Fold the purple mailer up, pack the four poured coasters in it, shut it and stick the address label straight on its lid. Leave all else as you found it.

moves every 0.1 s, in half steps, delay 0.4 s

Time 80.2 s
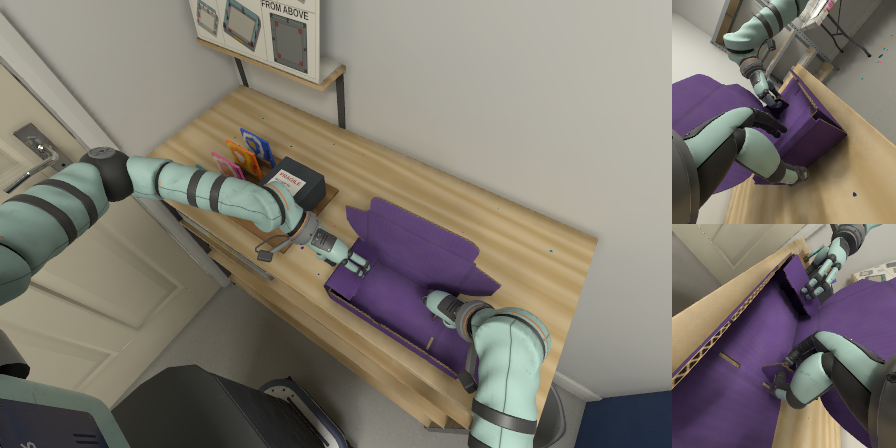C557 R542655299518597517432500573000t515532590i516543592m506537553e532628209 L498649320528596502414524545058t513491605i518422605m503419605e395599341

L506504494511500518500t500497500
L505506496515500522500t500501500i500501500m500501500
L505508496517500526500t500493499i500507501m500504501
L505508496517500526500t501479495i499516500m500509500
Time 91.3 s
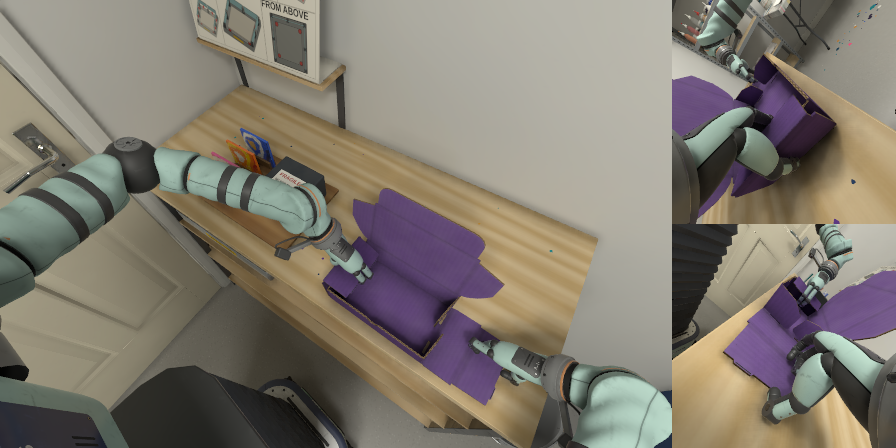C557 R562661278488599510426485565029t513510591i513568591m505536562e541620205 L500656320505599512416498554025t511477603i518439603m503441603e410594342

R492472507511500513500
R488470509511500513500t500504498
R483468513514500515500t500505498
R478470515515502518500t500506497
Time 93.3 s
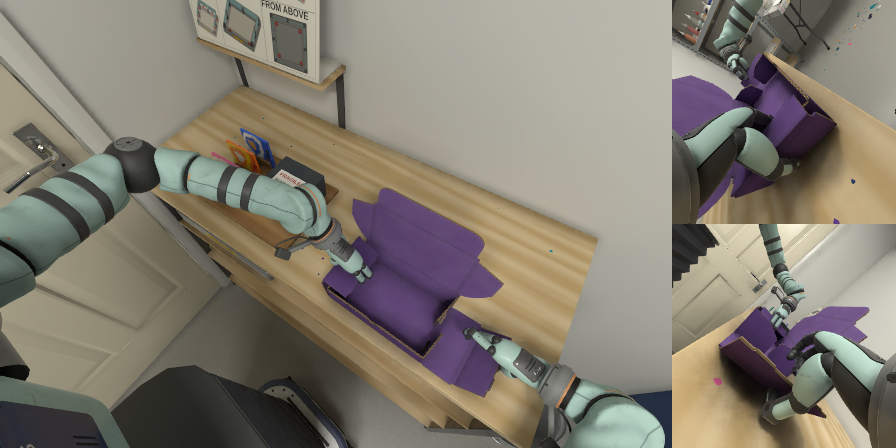C557 R554655284460582541439443556030t513510591i513568591m505536562e535626206 L500656320505599512416498554025t511477603i518439603m503441603e410594342

R449470540501514489500t500503499
R451484541500514488500
R468496528500510491500m501500500
R487500511500504496500
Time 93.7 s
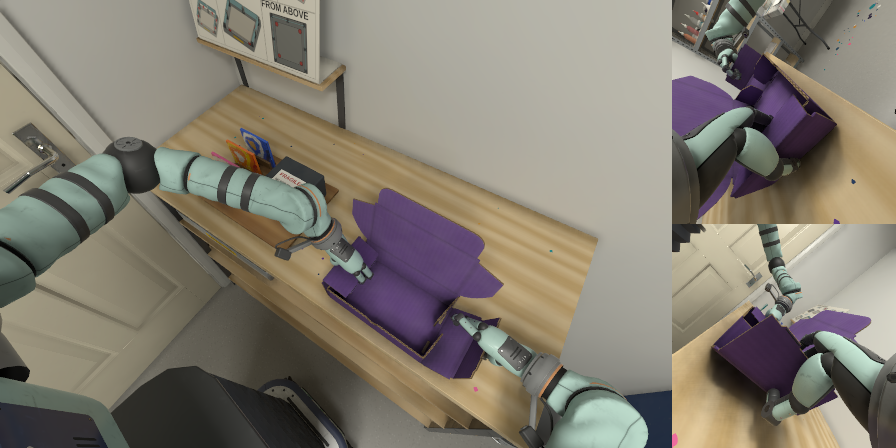C557 R549648288467583545441444559031t513509591i513568591m505537562e533629202 L500656320505599512416498554025t511477603i518440603m503441603e409594342

R496500502498502499500t499500500
R505494499497500498500
R526472483488498493500m500499500
R549450466483498490500t499500500
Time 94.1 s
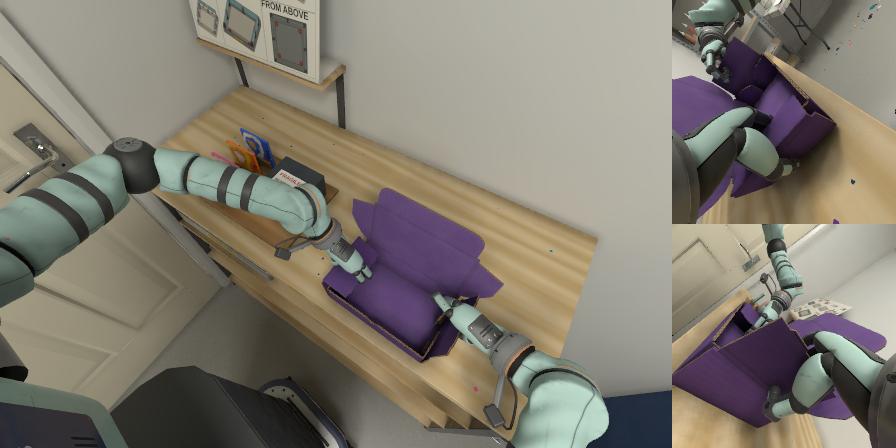C557 R540643295479585548442450564028t514512590i513568591m505537562e529633201 L500656320505599511416498554025t511477603i517440603m503441603e410595342

R563454458488510489500e539466476
R568470458495524488500
R567480460497530489500
R561484466499530490500t500499500
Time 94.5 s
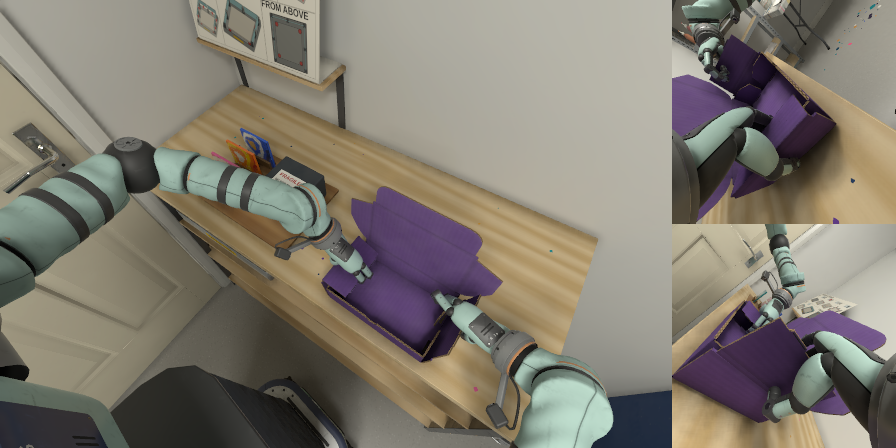C557 R543640293482588543441455567029t513512590i513568591m506537563e532630200 L499656320505599511416498554024t511477603i518439603m503441603e409594342

R537492480499518493500
R510498494499506497500
hold
R499498502
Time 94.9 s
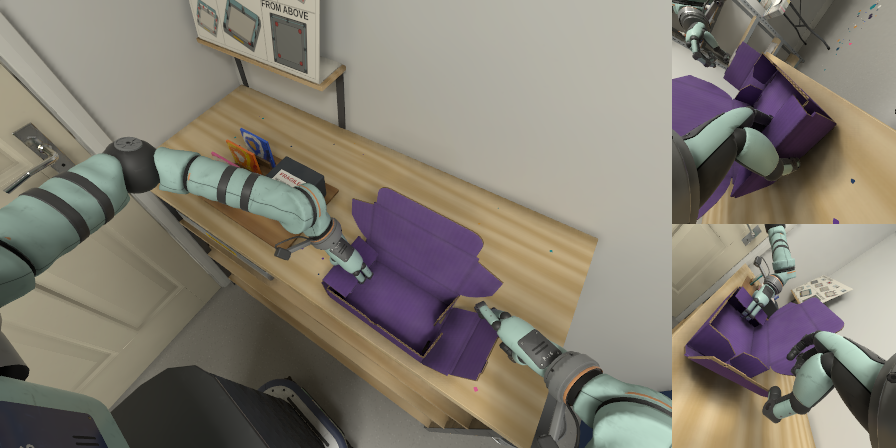C557 R558633284495592539448465578028t513512590i513568591m506536563e538625193 L500656320505599512416498554024t511477603i518439603m503441603e409594342

Ri500500501
Rt501499503i500502505m499500503
Rt503493509i500509511m499501517
Rt500487513i502516512m498519535
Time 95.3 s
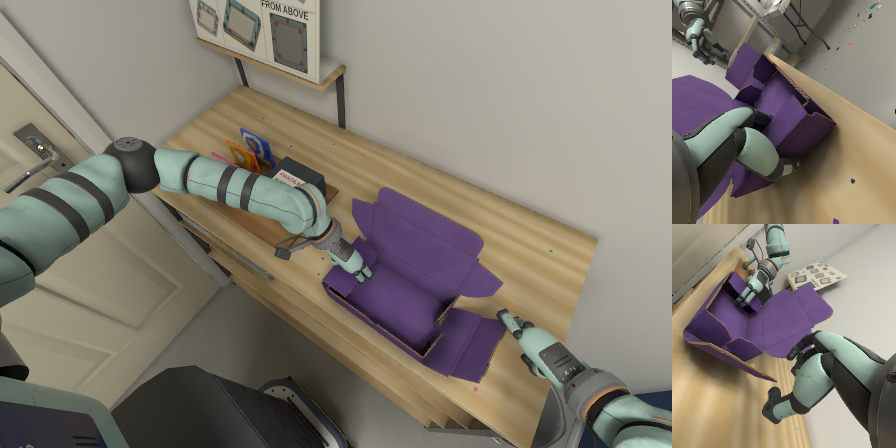C557 R563632281501592539454466582029t513511590i513568591m506536562e539625190 L500656320505599512416498554024t511477603i518439603m503441603e410594342

Rt498482510i503515509m498547539
Rt499486505i505512503m499546526
Rt500491500m500536509
Rt500496499m500518500
hold
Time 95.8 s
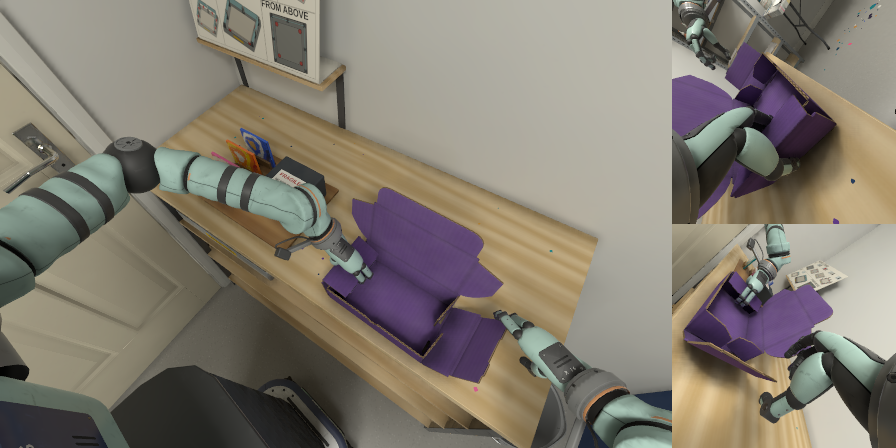C557 R563632281501592539453466582048t514502601i514581603m504543588e539625190 L500656320505599512416498554024t511477603i518439603m503441603e410594342

hold
hold
R517510470504508500500t500507502i500497501m500498500
R532522444510516503500t500513502i500492501m500492500
